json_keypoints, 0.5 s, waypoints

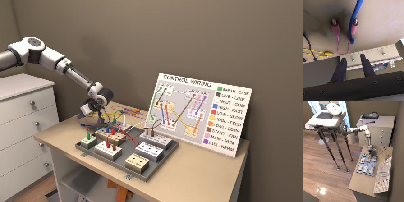R 728 -13 66, 1 77 -64, -100 1 0, 36. Base. Camera 90 -835 560, 78 49 -39, 53 -85 1
{"arm": {"points": [726.9, -105.5, 141.9, 755.9, -13.1, 65.6, 699.7, -12.7, 65.6]}, "base": [0.0, 0.0, 0.000]}

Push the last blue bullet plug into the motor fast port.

{"arm": {"points": [713.4, -89.5, 114.1, 732.7, -17.3, 19.7, 712.7, -14.9, 19.6]}, "base": [0.1, 0.3, 0.000]}
